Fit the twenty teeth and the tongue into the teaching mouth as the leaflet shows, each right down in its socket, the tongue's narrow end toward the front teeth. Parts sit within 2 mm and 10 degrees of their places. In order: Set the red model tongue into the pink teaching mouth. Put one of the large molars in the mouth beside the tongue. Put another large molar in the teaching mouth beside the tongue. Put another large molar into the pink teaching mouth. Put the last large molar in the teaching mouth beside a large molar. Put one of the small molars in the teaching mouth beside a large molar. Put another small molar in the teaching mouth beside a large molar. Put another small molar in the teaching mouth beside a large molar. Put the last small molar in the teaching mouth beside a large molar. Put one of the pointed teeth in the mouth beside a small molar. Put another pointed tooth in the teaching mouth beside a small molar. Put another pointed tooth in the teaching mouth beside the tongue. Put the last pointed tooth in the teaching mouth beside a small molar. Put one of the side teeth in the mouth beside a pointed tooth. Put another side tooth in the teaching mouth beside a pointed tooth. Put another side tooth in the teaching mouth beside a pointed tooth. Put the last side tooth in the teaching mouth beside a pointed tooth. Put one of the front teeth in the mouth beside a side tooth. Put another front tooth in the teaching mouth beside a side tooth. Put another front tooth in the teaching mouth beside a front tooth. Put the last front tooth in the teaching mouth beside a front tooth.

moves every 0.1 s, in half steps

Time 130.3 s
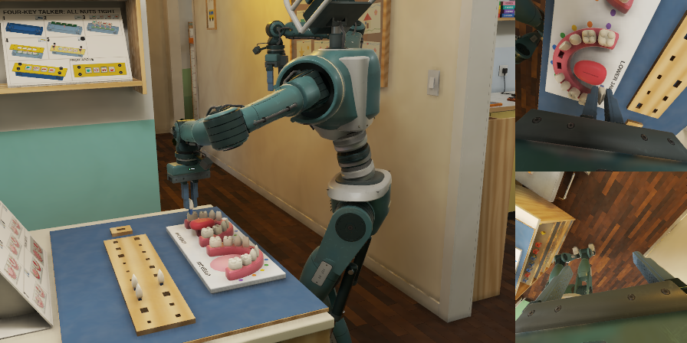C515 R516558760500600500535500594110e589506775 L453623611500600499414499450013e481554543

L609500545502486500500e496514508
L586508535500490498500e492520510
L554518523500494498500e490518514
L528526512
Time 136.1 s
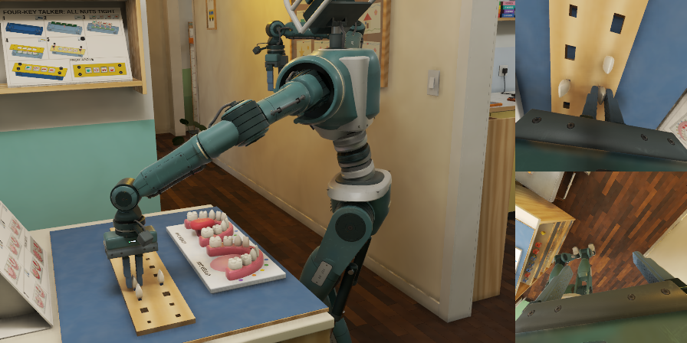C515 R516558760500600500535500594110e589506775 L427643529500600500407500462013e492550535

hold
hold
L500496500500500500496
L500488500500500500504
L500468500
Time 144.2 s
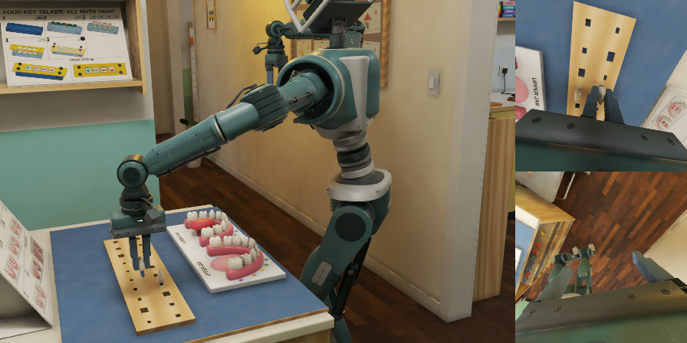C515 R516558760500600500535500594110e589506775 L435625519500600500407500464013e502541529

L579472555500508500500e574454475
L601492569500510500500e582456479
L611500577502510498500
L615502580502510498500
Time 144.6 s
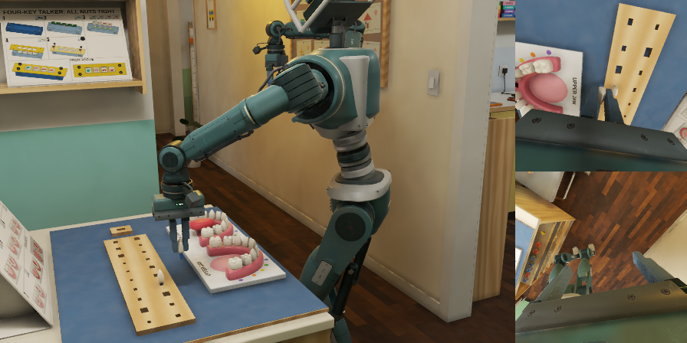C515 R516558760500600500535500594110e589506775 L457623535500600499404499471013e519531525

L617502580502512498500
L617502578502512498500
L617502578502512498500e558464505
L611502577500510498500
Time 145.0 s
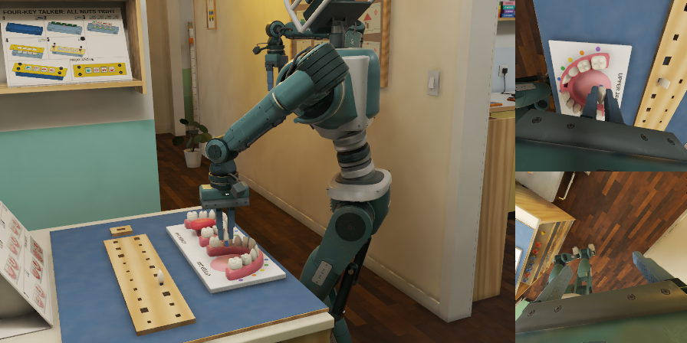C515 R516558760500600500535500594110e589506775 L481623552500600500402500479013e532522525

L603502571500510500500
L581508557502508500500
L550516535502504498500
L524526516500502498500
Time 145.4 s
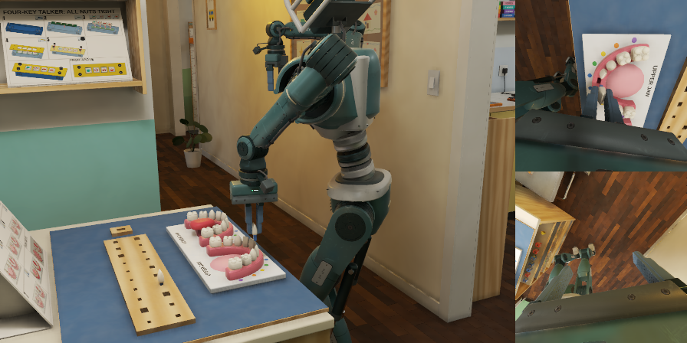C515 R516558760500600500535500594110e589506775 L496625562500600500401500484013e537518527

L508532506
L502528502
L500516500
hold
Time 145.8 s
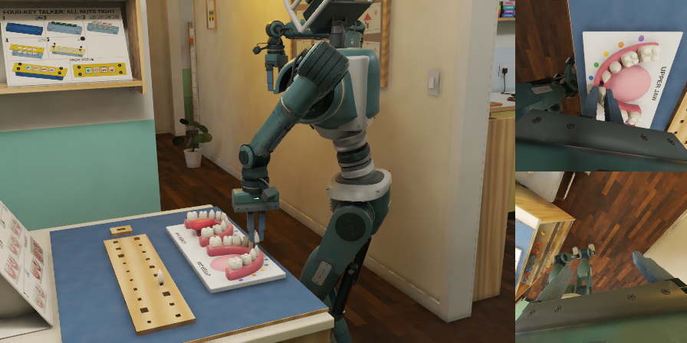C515 R516558760500600500535500594110e589506775 L496630563500600500401500484013e533521526

hold
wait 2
L498506500500498500500
L498512500500496500500
L498516500e494516496
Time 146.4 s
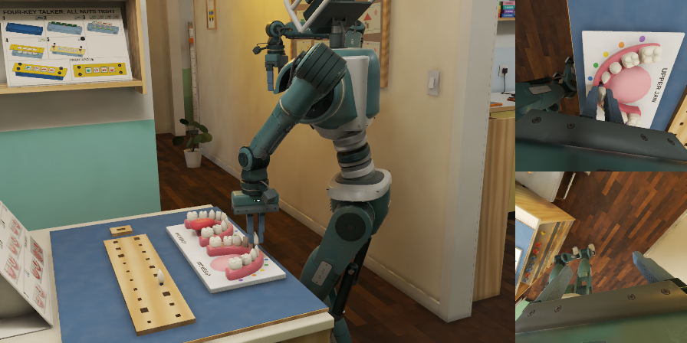C515 R516558760500600500535500594110e589506775 L496632563500600500402500483013e532522525

L498518500
L500520500
L500522500
L500520500
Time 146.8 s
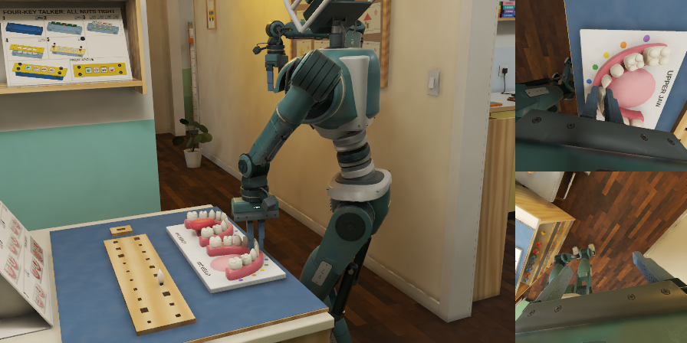C515 R516558760500600500535500594110e589506775 L496636563500600500402500483013e529525525

L500516500
hold
L498502500
hold
hold
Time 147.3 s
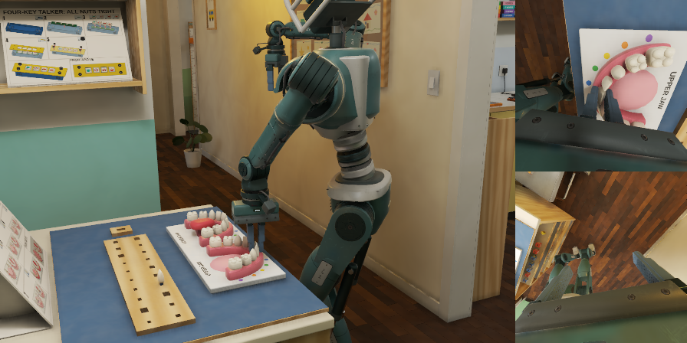C515 R516558760500600500535500594110e589506775 L496638563500600500402500483013e527526524

L498500500500498500516
L498494500
L498476500
L500458498
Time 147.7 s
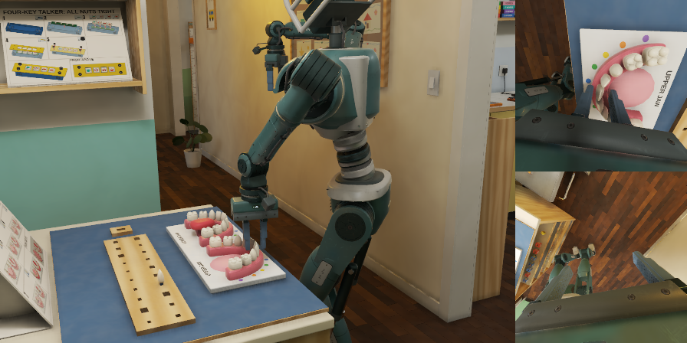C515 R516558760500600500535500594110e589506775 L496635563500600500402500482029e529525525

L494456494
L478468484500498500500
L448484465502494500500
L421496445500492500500e486514496
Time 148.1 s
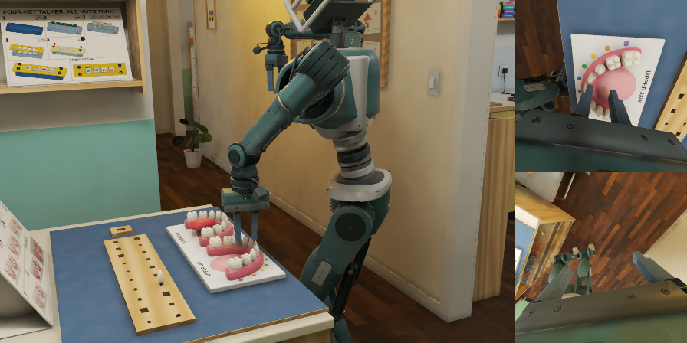C515 R516558760500600500535500594110e589506775 L488628557500600500402500479029e533521526

L401500437500490500500e470528494
L391500437500488500500e458534495
L385500442500488500500e446538497
L383500448500488500500e436542501
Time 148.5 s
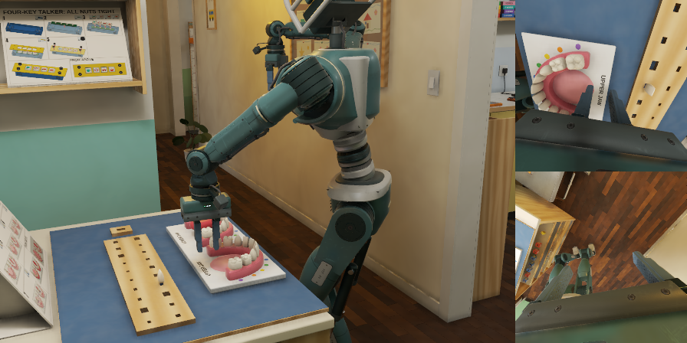C515 R516558760500600500535500594110e589506775 L465628544501600500404501470029e524528524

L383500452500488502500e434546505
L387504459498488502500
L412516471498492502500
L440530481498494500500
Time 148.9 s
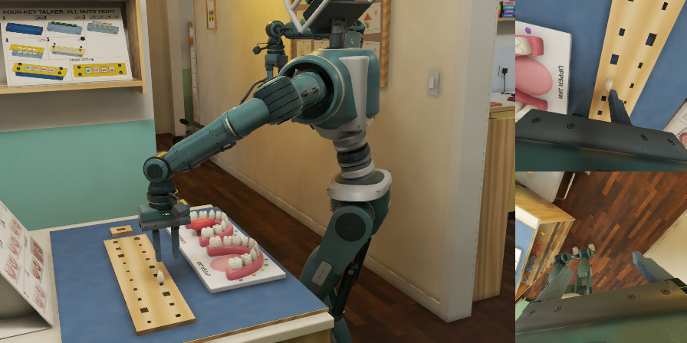C515 R516558760500600500535500594110e589506775 L445630536500600501407501464029e509538526

L470544488
L490554496
L500550498
L502538500
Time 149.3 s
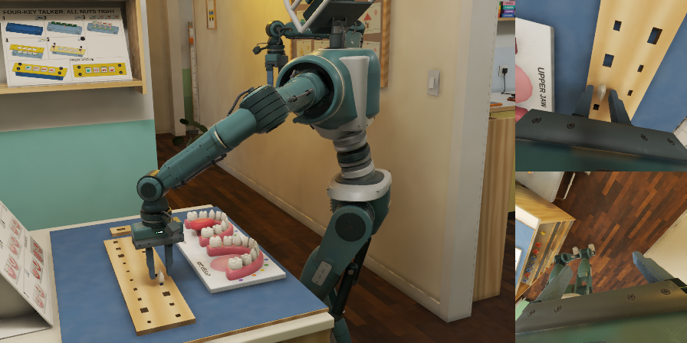C515 R516558760500600500535500594110e589506775 L441641535501600500407500463029e502542529

L500520500
L500508500
hold
hold
L500500500
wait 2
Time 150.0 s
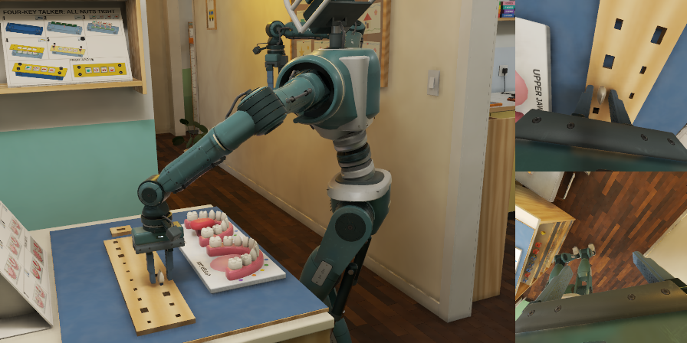C515 R516558760500600500535500594110e589506775 L441643535500600500407500463029e501543529

L500500500500500500480
hold
hold
hold
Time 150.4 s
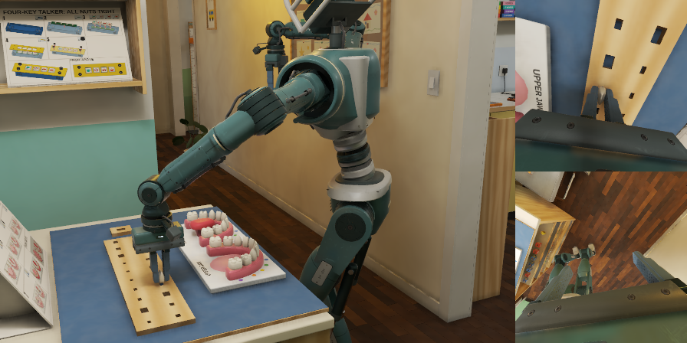C515 R516558760500600500535500594110e589506775 L441643535500600500407500463013e501543529

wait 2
L500496500500500500496
L500490500
L500468500
L502440500
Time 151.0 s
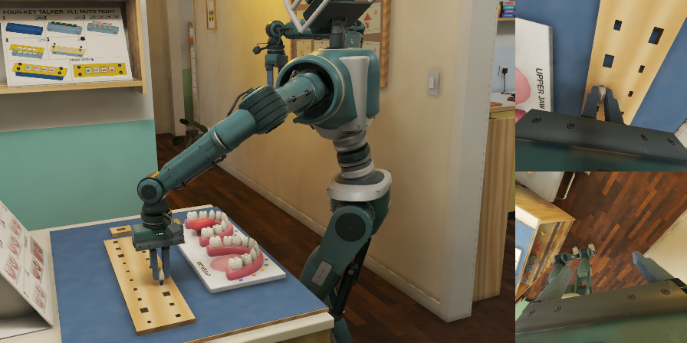C515 R516558760500600500535500594110e589506775 L441640535500600500407500463013e503542529

L506424510
L512426524502502500500
L523446550500504500500
L535474580500506500500
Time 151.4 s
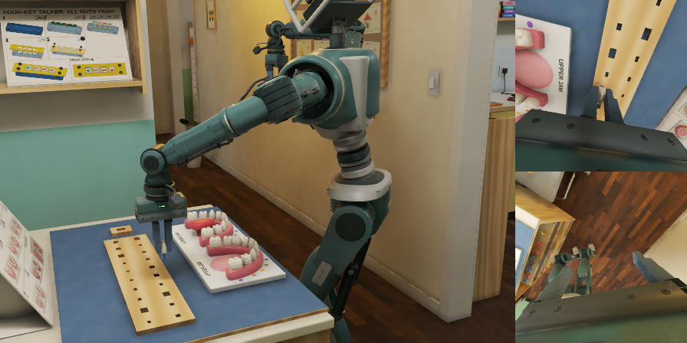C515 R516558760500600500535500594110e589506775 L443626538500600500407500463013e510537526

L545492601500508498500
L549498609500510498500
L552500613500510500500
L554502615502510500500
